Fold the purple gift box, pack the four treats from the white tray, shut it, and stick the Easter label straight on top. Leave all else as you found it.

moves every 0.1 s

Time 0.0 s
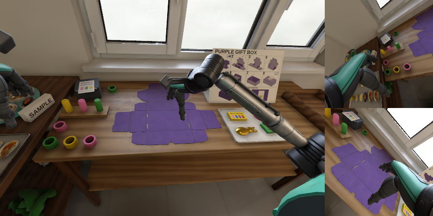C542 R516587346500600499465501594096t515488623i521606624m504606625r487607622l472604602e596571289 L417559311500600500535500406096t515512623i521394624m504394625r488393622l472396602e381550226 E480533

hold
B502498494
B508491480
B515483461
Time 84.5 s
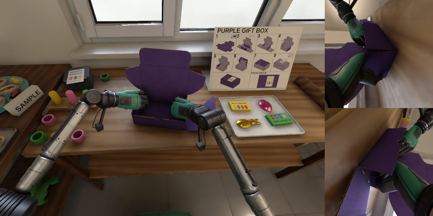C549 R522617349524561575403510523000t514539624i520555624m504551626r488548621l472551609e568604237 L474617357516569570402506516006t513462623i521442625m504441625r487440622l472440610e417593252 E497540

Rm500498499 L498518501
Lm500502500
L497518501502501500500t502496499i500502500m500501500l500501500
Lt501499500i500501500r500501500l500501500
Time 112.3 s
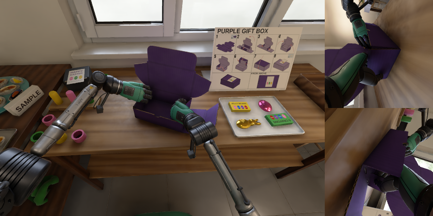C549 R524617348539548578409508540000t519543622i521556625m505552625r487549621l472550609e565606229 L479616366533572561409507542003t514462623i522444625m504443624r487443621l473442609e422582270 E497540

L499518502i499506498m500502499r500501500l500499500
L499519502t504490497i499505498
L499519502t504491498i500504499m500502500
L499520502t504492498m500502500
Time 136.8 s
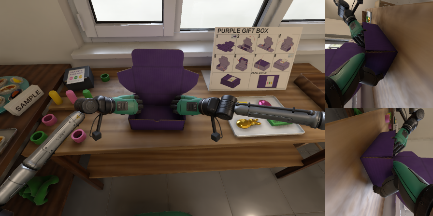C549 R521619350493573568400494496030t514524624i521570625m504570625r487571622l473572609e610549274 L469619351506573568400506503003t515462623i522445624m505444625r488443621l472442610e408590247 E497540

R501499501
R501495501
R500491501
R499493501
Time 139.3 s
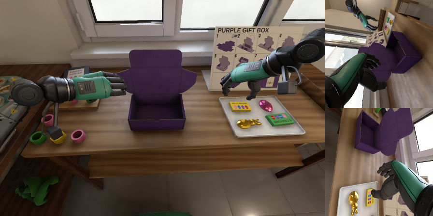C549 R567584336526596511418516555056t515511624i521582625m504582625r487583622l472585609e625534251 L455582336510571570404524489055t515488624i521418626m504418626r487417621l472415609e393583232 E497540

R552499505490516500500 L459479479500490487500e494500458
R553500505494517503500 L460484482501490487500
R554501504499518505500 L465489484500490488500
R553500503502518506500 L470491487500490488500
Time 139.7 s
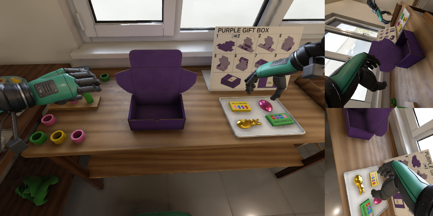C549 R589584338523597496432519571056t515511624i521582625m504582625r487583622l472585609e626533247 L440574328513568572412541477055t515488624i521418626m504418626r487417621l473415609e393583216 E497540

R553500503504518506500 L481495492
R553499503504519506500 L491499497500497497500
R554500503504519506500
R553500503503519506500
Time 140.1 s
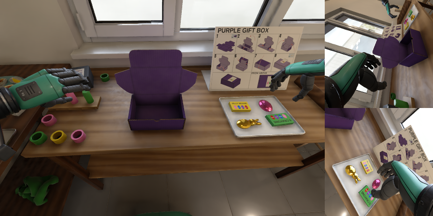C549 R610584340513599496452510587056t515511624i521582625m504582625r487583622l472585609e628532238 L435573326514567573416547472055t515488624i521418626m504418626r487417621l473415609e395585212 E497540

R548500502504519506500
R542499501504519506500
R535500501504519506500
R528499501503517506500
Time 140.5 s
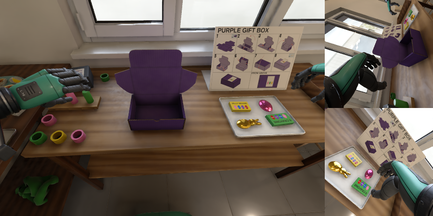C549 R627583341503600499476502597056t515511624i521582625m504582625r487583622l472585609e629532234 L435573326514567573416547472055t515488624i521418626m504418626r487417621l473415609e395585212 E497540

R516500501502511504500
R506500500
hold
hold
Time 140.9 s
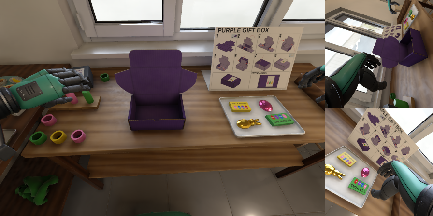C549 R631584341500600500486500599056t515511624i521582625m504582625r487583622l472585609e629531233 L435573326514567573416547472055t515488624i521418626m504418626r487417621l473415609e395585212 E497540

hold
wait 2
R500499499 L501499499
L501498499
hold
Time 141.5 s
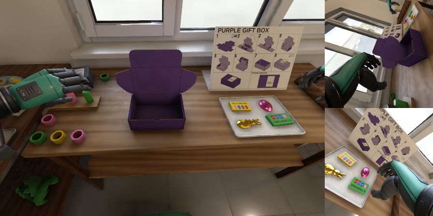C549 R631583341500600500485500599056t515511624i521582625m504582625r487583622l472585609e629531233 L435572326514567573416547472055t515488624i521418626m504418626r487417621l473415609e395585212 E497540

hold
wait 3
L501498499501501499500
L502496499502502498500e501500499
L503493498504502497500e500500498
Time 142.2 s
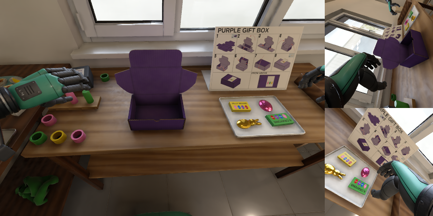C549 R631583341500600500485500599056t515511624i521582625m504582625r487583622l472585609e629531233 L436572326515566573416548474055t515488624i521418626m504418626r487417621l473415609e395585212 E497540

L504490497505503495500e500499497
L505488496506504494500e500500496
R500498500 L505484496507504493500e500499496
L504483496508503492500e501500495
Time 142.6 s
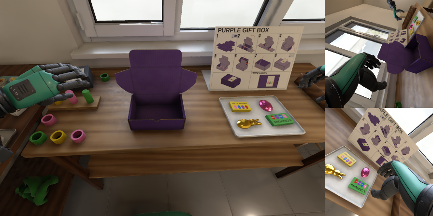C549 R631583341500600500485500599056t515511624i521582625m504582625r487583622l472585609e629531233 L438566324524559577419556482055t515488624i521418626m504418626r487417621l473415609e395585210 E497540

L503479496509503491500e501499494
L501476495510503490500e501499493
L499474495511502488500e501499493
L496473495511500487500e501500492
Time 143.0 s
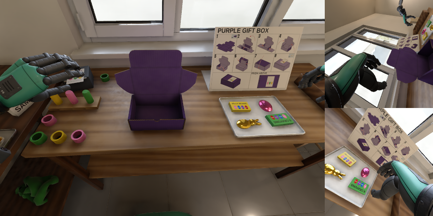C549 R631583341500600500485500599056t515511624i521582625m504582625r487583622l472585609e629531233 L439557323534543583428569494055t515488624i521418626m504418626r487417621l473415609e395585207 E497540

L492471496511498486500e501499491
L487470496511496486500e502499491
L482470497511494485500e502499490
L478472497510493484500e502499490
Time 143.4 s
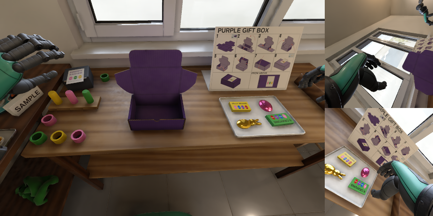C549 R631583341500600500485500599056t515511624i521582625m504582625r487583622l472585609e629531233 L434544321536523590442582502055t515488624i521418626m504418626r487417621l473415609e395584203 E497540

L473475499509491484500e502498489
L468478500507489484500e502498489
L465482501504487484500e502498489
L463487501501486484500e502498488
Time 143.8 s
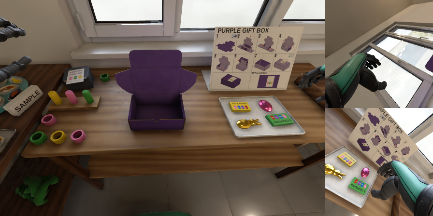C549 R631583341500600500485500599056t515511624i521582625m504582625r487583622l472585609e629531233 L422534321526507596461592503055t515488624i521418626m504418626r487417621l473415609e396583199 E497540

L461492501499486485500e502497488
L461499502496486486500e502496488
L462505502493486486500e502496488
L465511501491487487500e503496488
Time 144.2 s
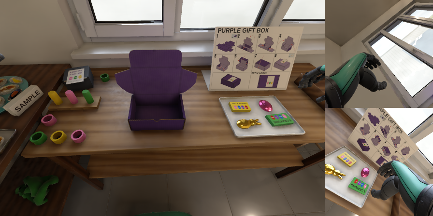C549 R631583341500600500485500599056t515511624i521582625m504582625r487583622l472585609e629531233 L405533322508509599481598493055t515488624i521418626m504418626r487417621l473415609e396581194 E497540

L469516500489489489500e503497488
L473520500487491490500e503496489
L477522498486493491500
L482524496486496492500
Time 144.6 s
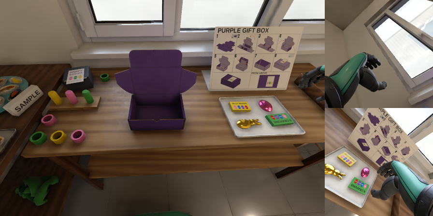C549 R631583341500600500485500599056t515511624i521582625m504582625r487583622l472585609e629531233 L393542322498525597498597475055t515488624i521418626m504418626r487417621l473415609e397579189 E497540

L486525494486498493500e503496488
L490525493486500494500e504497489
L495523491487502495500e505498489
L498520489489503495500e506497489
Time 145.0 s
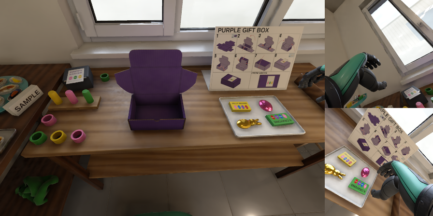C549 R631583341500600500485500599056t515511624i521582625m504582625r487583622l472585609e629531233 L389552319501543590506590457055t515488624i521418626m504418626r487417621l473415609e398576184 E497540

L499518487490504495500e506497489
L500515487492505496500e506497489
L500512486494506496500e506497490
L501508486495506497500e507498490
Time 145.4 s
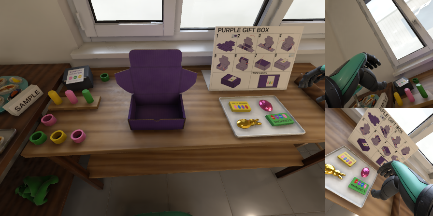C549 R631583341500600500485500599056t515511624i521582625m504582625r487583622l472585609e629531233 L390559313509553584508584446055t515488624i521418626m504418626r487417621l473415609e401575180 E497540

L502505486497506497500e506497490
L503502486499506497500e506496491
L502501487500505497500e505496491
L502498489500505498500e504497492
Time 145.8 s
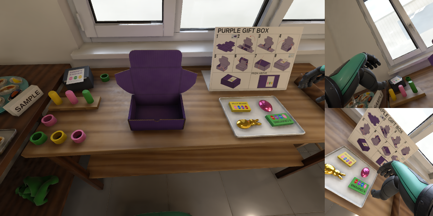C549 R631583341500600500485500599056t515511624i521582625m504582625r487583622l472585609e629531233 L391561307518555582507582444055t515488624i521418626m504418626r487417621l473415609e403574176 E497540

L503499490500504499500e504498494
L502497491501504499500e504499495
L502497492502503499500e504499496
L501497494502503499500e503500497
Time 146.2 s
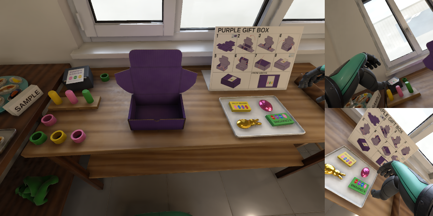C549 R631583341500600500485500599056t515511624i521582625m504582625r487583622l472585609e629531233 L392560303523553581505583444055t515488624i521418626m504418626r487417621l473415609e405573174 E497540

L501497496e502499498
L500499497e501499498
Le500499499
L500500500
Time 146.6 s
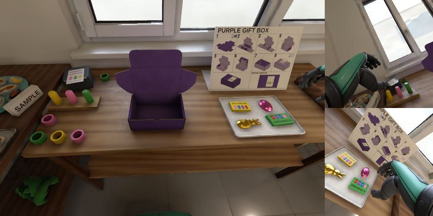C549 R631583341500600500485500599056t515511624i521582625m504582625r487583622l472585609e629531233 L392559302525553581504583445055t515488624i521418626m504418626r487417621l473415609e406573173 E497540

hold
hold
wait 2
Rt500496501i500505501m500502500r500498499
Rt500489501i501511501m500509501r500482492l501490500
